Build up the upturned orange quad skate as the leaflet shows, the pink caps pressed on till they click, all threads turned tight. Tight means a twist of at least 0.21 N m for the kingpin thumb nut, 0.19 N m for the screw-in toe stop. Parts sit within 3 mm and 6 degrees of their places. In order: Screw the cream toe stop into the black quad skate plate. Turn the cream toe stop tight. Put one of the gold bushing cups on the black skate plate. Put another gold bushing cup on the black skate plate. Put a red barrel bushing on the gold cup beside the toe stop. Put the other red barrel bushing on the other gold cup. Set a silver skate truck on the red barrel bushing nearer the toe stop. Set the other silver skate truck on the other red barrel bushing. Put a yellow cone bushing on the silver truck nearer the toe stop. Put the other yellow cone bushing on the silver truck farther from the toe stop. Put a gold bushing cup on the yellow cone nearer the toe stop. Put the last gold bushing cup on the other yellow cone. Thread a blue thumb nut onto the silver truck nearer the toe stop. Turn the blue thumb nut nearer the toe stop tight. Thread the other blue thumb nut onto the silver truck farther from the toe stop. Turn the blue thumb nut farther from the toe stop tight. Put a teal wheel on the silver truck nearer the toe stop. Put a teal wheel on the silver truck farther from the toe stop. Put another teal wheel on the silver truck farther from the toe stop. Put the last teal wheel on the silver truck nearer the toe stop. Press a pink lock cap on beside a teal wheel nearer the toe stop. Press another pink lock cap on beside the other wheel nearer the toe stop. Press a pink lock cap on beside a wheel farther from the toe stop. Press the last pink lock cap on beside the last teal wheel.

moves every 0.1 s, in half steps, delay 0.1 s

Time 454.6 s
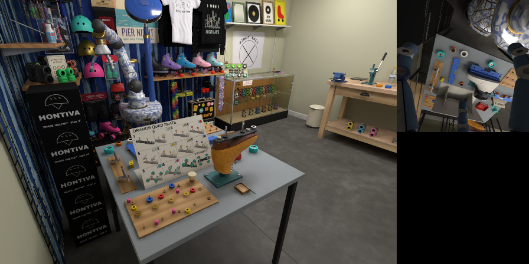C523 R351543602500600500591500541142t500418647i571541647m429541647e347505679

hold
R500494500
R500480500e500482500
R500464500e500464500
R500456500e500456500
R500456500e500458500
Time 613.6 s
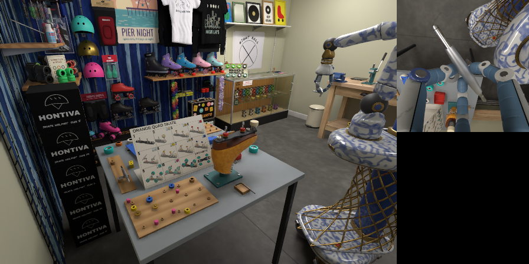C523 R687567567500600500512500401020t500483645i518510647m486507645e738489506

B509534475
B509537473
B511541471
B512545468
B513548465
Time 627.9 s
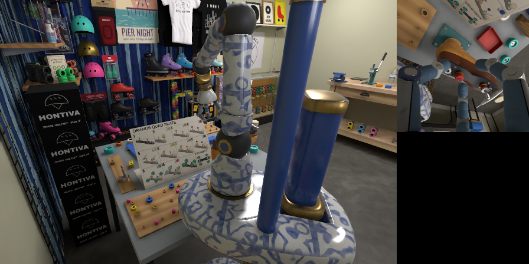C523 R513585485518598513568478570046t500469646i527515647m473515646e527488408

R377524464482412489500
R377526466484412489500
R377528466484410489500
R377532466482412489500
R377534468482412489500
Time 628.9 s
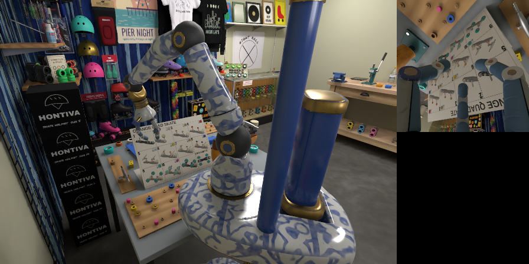C523 R447600469521597513421509561046t500469646i527515647m473515646e492500421

R381548476482416489500
R383552476482416491500
R385558478482416491500
R391568483484420491500
R400580491486428490500
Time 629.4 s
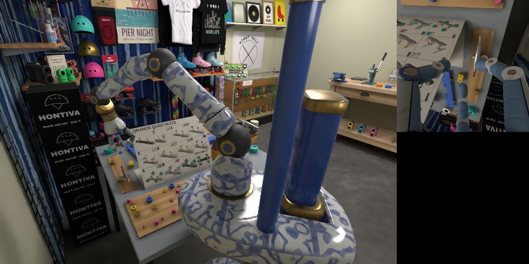C523 R414613464522597513404524484046t500469646i527515647m473515646e470519429

R430592506490454494500
R463598519496480500500
R495580524
R517556523500500502500
R517530515
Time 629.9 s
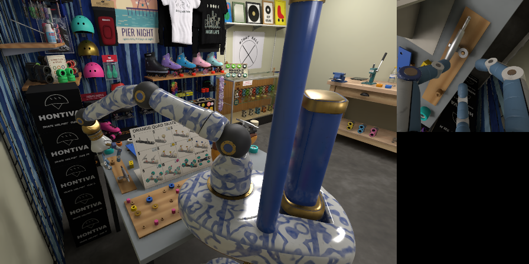C523 R399635466522596514418526449046t500469646i527515647m473515646e457544433

hold
hold
R502500500
hold
hold
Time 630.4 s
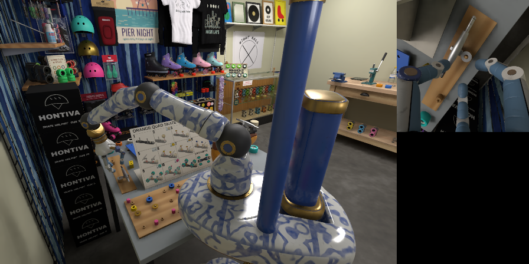C523 R401639468522597514418526449046t500469646i527515647m473515646e457545434

R506512504
R514524506500498500500
R518530507
R518528507
R516528507
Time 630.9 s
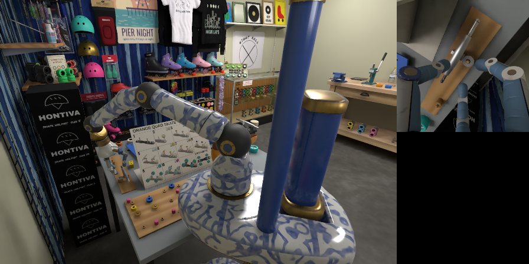C523 R404643469522597514418526449046t500469646i527515647m473515646e458545435

R512528508
R510526508
R510522506
R508518504
R506516504
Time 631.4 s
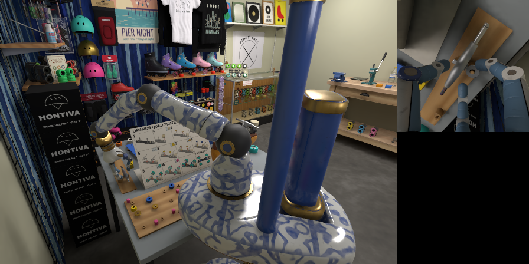C523 R407650471522597514418526449046t500469646i527515647m473515646e458547437

hold
R502502502
hold
hold
Rt500502500i497499500m502499500
Rt500504500i495498500m503498500
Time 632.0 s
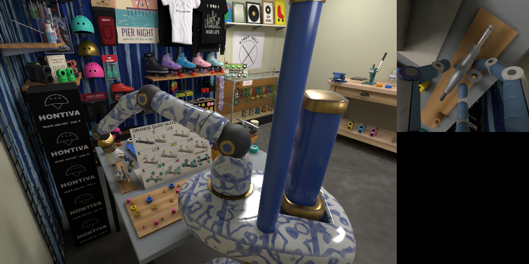C523 R408652471522597514418526449046t500469646i527515647m473515646e458547438

Rt500504500i495497500m503498500
Rt500504501i495497500m503498501
Rt500504501i495497500m503498501
Rt500505500i495497500m504498500
Rt500506500i495497500m505497500
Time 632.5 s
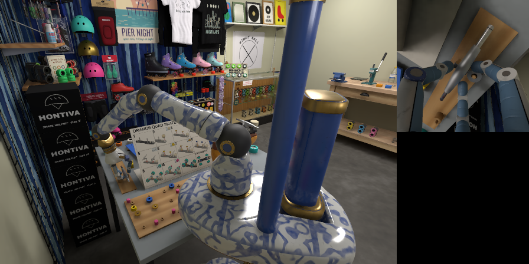C523 R408652471522597514418526449033t500475647i520511647m478513647e458547438

Rt500506500i495497500m505497500
Rt500506500i495497500m505497500
Rt500500499i500499499m505497499
Rt500504498i496497498m504498498
Rt500508496i492494495m507495496
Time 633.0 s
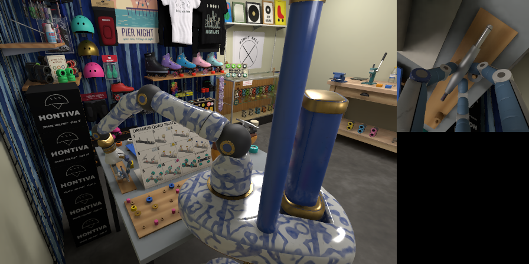C523 R408652471522597514418526449023t500479647i516510647m483510647e458547438

R500496500m505496497
R500480498t500508497
R498462492500504502500i496494497
R489442470500524506500m502496498
R480426447500548510500m502495498
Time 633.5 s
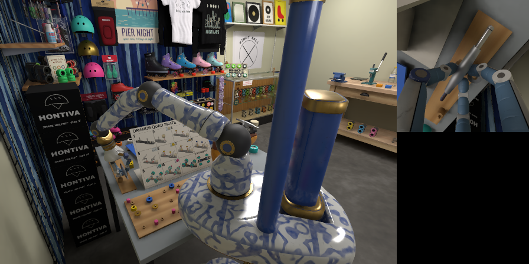C523 R408647470521597513416525452019t500481647i513509646m486510646e459544437

R480416437502574514500
R488410440501592516500
R500406452499600516500i497493498
R511406462496602514500
R523406475492604510500
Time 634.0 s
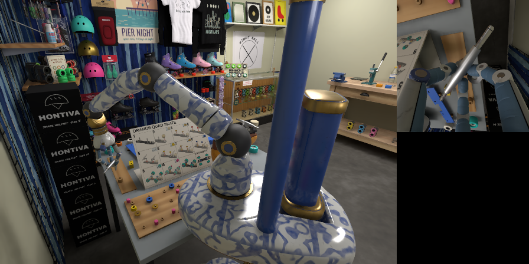C523 R404624455512599501404512525019t500480647i513509646m486509645e463528429

R534406487490604506500
R546402499488602502500i498493498m501496499
R558398508486602498500
R569396516486598496500
R575394518484590495500
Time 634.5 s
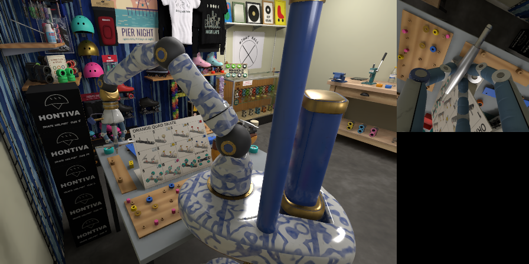C523 R415597452500599485465514593019t500480647i513508646m486509645e479509424

R574396512484578493500
R570402508486566490500m500495499
R556420500490546492500
R540444495494526494500
R520470495496512496500
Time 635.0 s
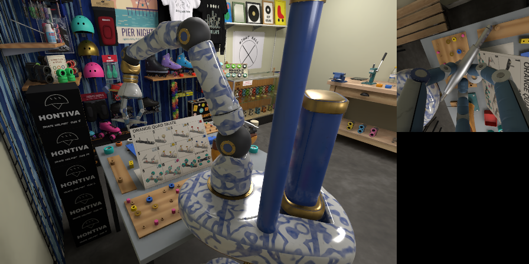C523 R433573453493597476523525594019t500480647i513508646m485509645e498496418

hold
hold
hold
hold
B497501494
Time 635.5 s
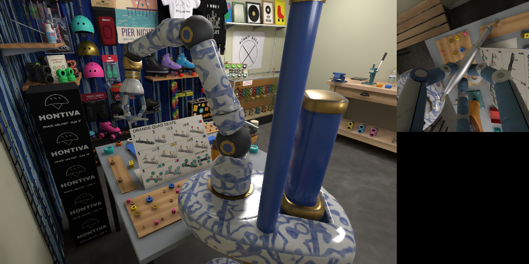C523 R434570452493597475526526593019t500480647i513508646m485509645e500495417

B491502483
B484503471
B478504460
Rt500509496 B473505449
B469506440
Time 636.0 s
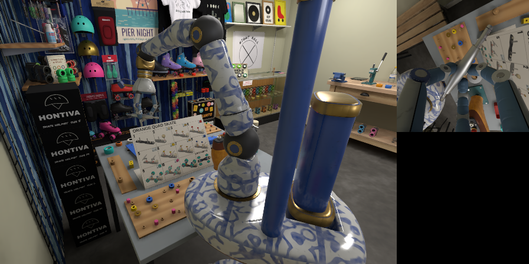C523 R447571459491597476535526590019t500480647i513508646m485509645e508495418

B465508433
B462509428
B460509424
B460509423
B460509423
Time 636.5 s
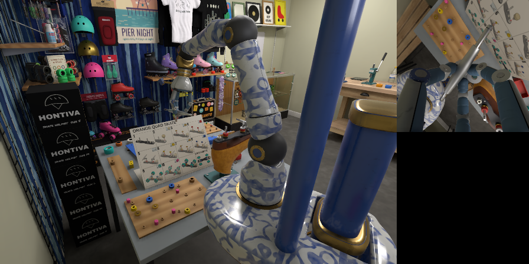C523 R485570471485597479558526577019t500480647i513508646m485509645e531495416

B461509426
B463508430
B467507436
B470506443
B475505453
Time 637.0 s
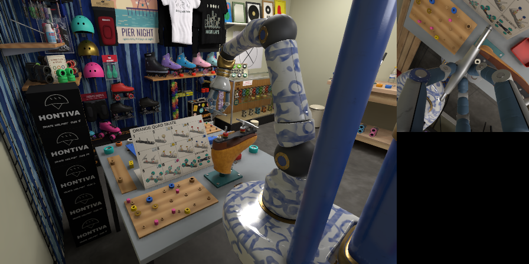C523 R524570473479597484576526559019t500480647i513508646m485509645e555495407

B481504464
B487503476
B493501488
hold
hold
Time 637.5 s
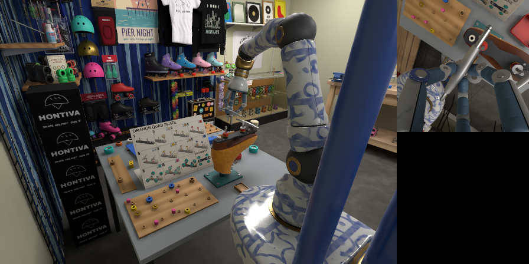C523 R539570471478597486582526552019t500480647i513508646m485509645e564495401

hold
hold
hold
hold
R496502498
R492508494
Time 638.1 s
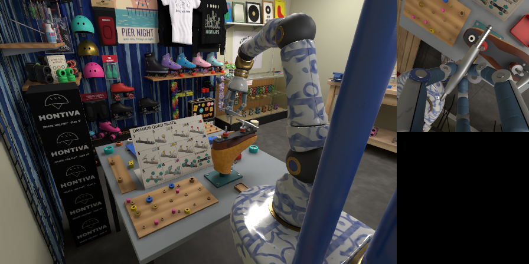C523 R538571471478597486582526552019t500480647i513508646m485509645e564495401

R488522494500498500500
R488538496
R492542500
R496536500
R500520498
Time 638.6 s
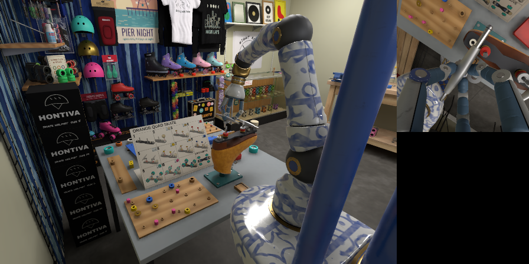C523 R536579471478597486581526552019t500480647i513508646m485509645e563496402

hold
hold
hold
R491502516500500502500
R481504531498500504500
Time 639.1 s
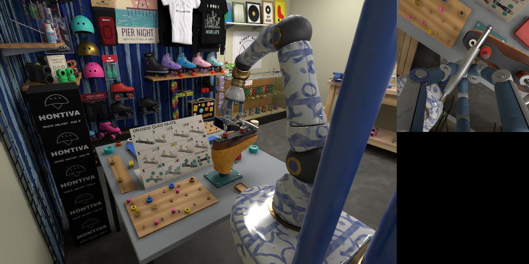C523 R536580471478597486581526552019t500480647i513508646m485509645e563496403

R477504537496502506500
R479504535496502506500
R489508520
R496514508
R500514500
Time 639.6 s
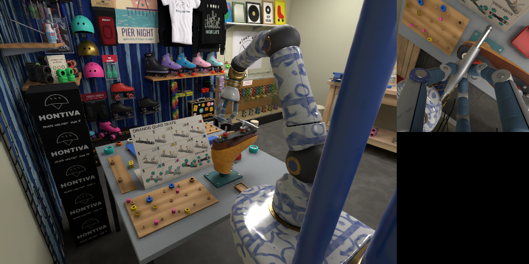C523 R531582479474595483580530551019t500480647i513508646m485509645e560501412

R500514498
R502514498
R502510498
R502508498
R502506496
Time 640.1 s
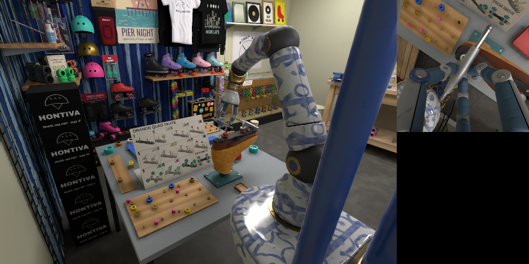C523 R531586478474595484580530551019t500480647i513508646m485509645e560501412

R502506498
R500504500
hold
hold
hold
R500508500
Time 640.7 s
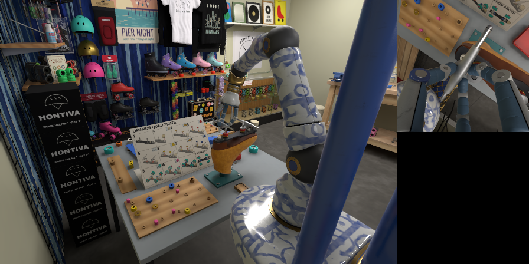C523 R531588478474595484580530551019t500480647i513508646m485509645e560501412

R500518500
R500520500
R502518500
R502514500
R500510500
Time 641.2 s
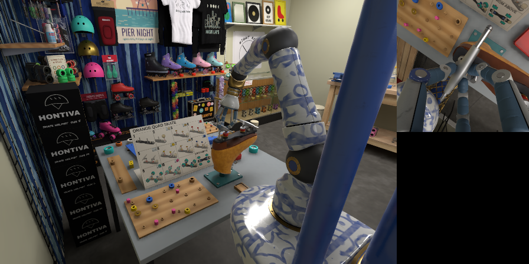C523 R531592478474595484580530551019t500480647i513508646m485509645e560502414

R500510500
R500510500
R500508500
R500506500
R500504500
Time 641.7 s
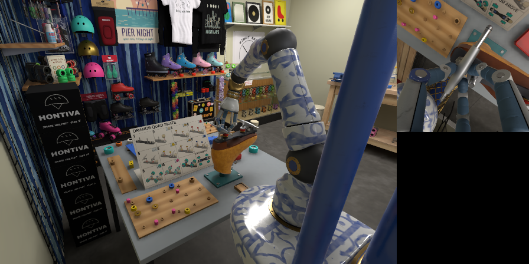C523 R531595478474595484580530551019t500480647i513508646m485509645e559503415

hold
hold
hold
R500500500t500505498i499497499m500498500
Rt500499500i499500500m500499500
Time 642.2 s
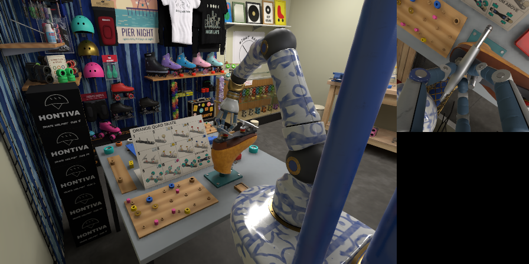C523 R531595478474595484580530551019t500480647i513508646m485509645e559503415

Ri501500500m499500500
R500496500t500499500i502501500m498501500
R500484500t500499500i503501500m497501500
R500472500t500498500i503501500m497502500
R500466500t500494499i508504500m493504500
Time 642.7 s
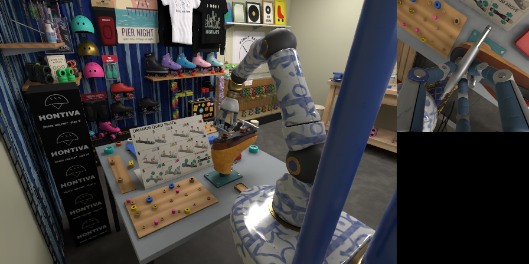C523 R531594478474595484580530551023t500478647i514510646m483510646e559503414

R500468500t500496499i508503500m495503500
R502480500m496502501
hold
R500498500
hold
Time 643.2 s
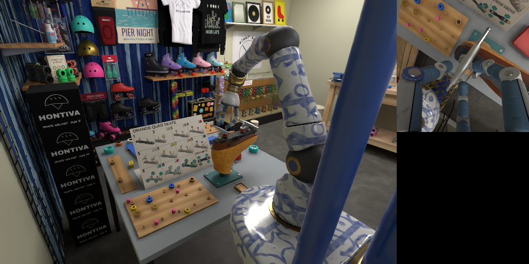C523 R531588478474595484580530551037t500473646i523513646m477513647e560501412

R498498500t500502500i499499500m501499500
R496484496502498500500t500503499i496498499m504497498
R488472486504496498500t500501500i499500500m501499500
R469482459506492496500t500502499i497499499m504498499
R448504434508488494500t500499501i501501501m499501501
R435532418508486492500
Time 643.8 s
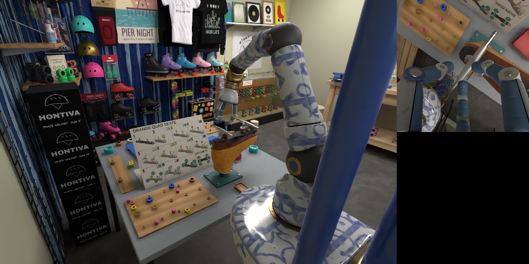C523 R528584474476596486579528554032t500475646i521512646m479512646e560499408

R433554410508486492500t500499501
R437568410510486492500
R443572412510486492500
R445576412508486492500
R447582414506488492500
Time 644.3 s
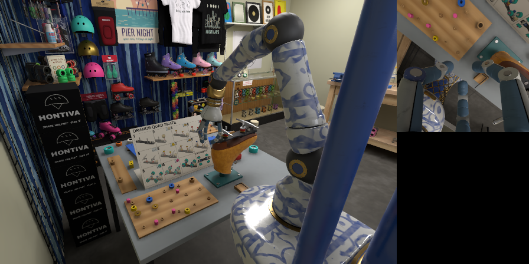C523 R510599452486599491573516566034t500475647i522513647m479512647e554495397

R451586416506488494500
R455588417508486494500
R461592421508486494500
R466596425506488492500
R472600435506490492500
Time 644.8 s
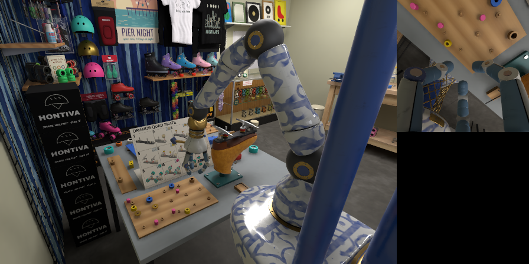C523 R497623430494600496565507576034t500475647i522513647m479512647e541500396

R478598447506490494500
R487582466504492496500
R493560482502494498500
R500532494
hold
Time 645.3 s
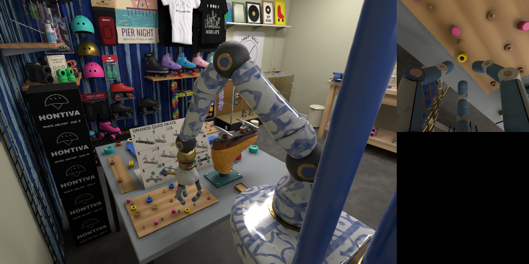C523 R491646418501600500559500581034t500475647i522513647m479512647e522512396

hold
hold
R496522500
R494542500
R494546502
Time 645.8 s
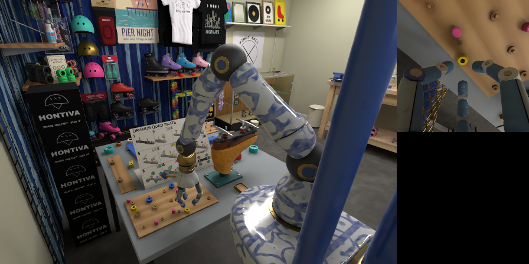C523 R491649418500600500558500581034t500475647i522513647m479512647e520514398

R500538502
R502528500
R500518500
R500508500
hold
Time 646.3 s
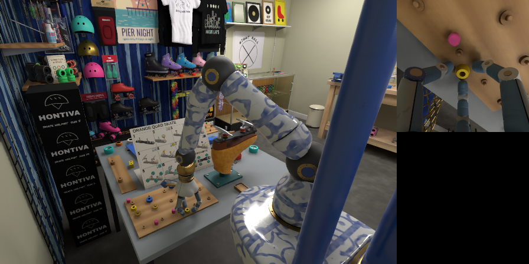C523 R490659418500600500558500581034t500475647i522513647m479512647e515521401

R500500500
hold
Rt500503500i498498500m502499500
Rt500506500i496497500m504498500
Rm504498500
Rt500506500i495497500m504497500
Rt500506500i495497500m504497500
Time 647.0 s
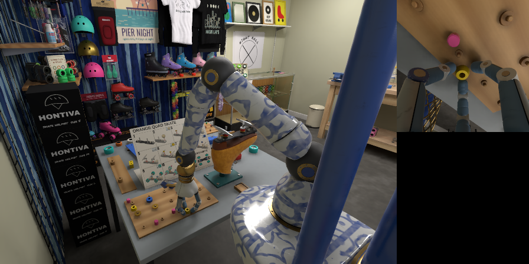C523 R490659418500600500558500581027t500480647i519511647m481511647e515521401

Rt500506500i495497500m505497500
Rt500501500i495497500m501500500
Ri495497499
Rt500505498i496498498m505497498
Rt500509496i493496496m510494495
R502498500t500511495i491495494m513492493
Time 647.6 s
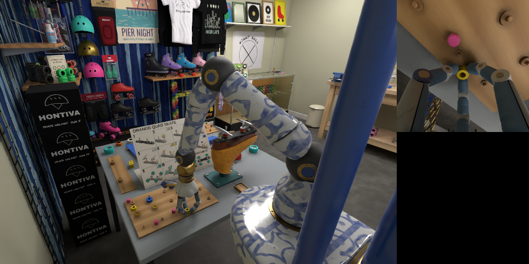C523 R490659418500600500558500581019t500483647i514508647m483510647e515521401

R500482500t500508497i493496496m510493495
R500460500500498500500
R502428504500494500500m509493496
R506402508500490500500
R513384518500484500500
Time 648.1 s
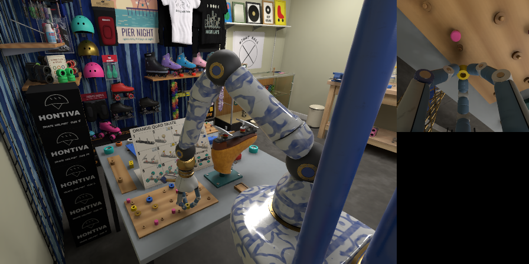C523 R491650418500600500557500582017t500485647i514508646m485510647e520515398

R521378529500478500500t500509496i492495496m511492494
R531378541500472500500t500510495i491494495m512491493
R538380551500468498500i490494495
R546390563500464498500
R552400570500462498500
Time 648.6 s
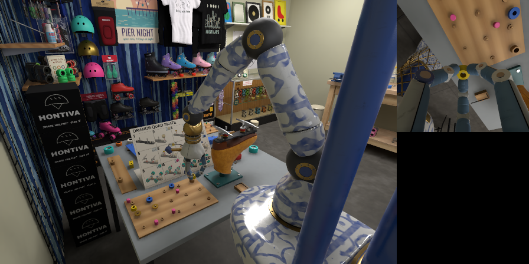C523 R498618427499600500537500593016t500485647i514508646m485509647e543497391

R559406580500458498500
R563414584500456498500
R567424588500454498500
R571430592500452498500
R575436596500450500500
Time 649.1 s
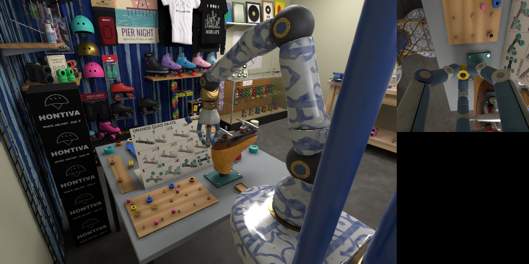C523 R514594447500600500499500600016t500485647i513508646m485509647e557492390

R577444596500450500500
R579450600500448498500
R579456600500448498500
R581464601502444500500
R583472601502442500500
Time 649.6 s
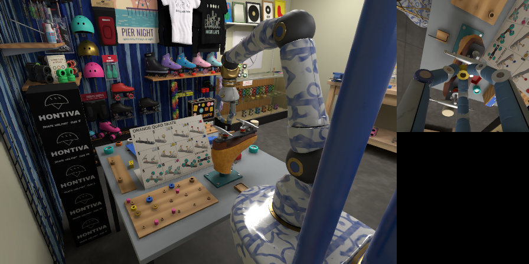C523 R536579472500600499453501588016t500485647i513508646m485509647e562494399

R581488597502440500500m511490493
R575508590502440500500
R554528564502450500500
R531540535502466500500
R510528512502482498500
